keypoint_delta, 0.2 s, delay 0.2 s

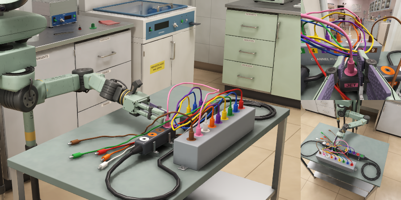R 47 626 1613, 77 14 -62, -63 -1 -78, 25. Base. Camera 1576, 0 33 94, 100 -1 0

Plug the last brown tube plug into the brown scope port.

R444440513517516548534509537 B500500500
